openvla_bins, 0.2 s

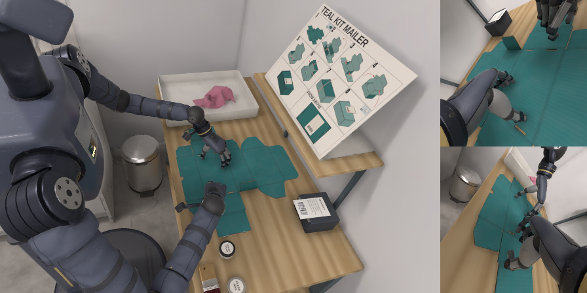R -27 205 1033, 8 57 82, -5 -81 58, 29, tips 16 16 107, 16 77 107, 6 44 74, -10 41 66, -21 39 60. L -27 64 1177, -10 72 69, -91 -35 23, 81, tips 15 3 124, 21 -91 126, 4 -94 124, -12 -95 122, -28 -94 107. Base. Camera 920, 9 -68 -73

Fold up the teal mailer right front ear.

116 142 131 125 128 128 78 128 128 128 128 128 128 128 128 128 128 128 128 128 128 128 128 128 128 128 128 128 174 128 127 128 127 129 128 128 128 128 128 128 128 128 128 128 128 128 128
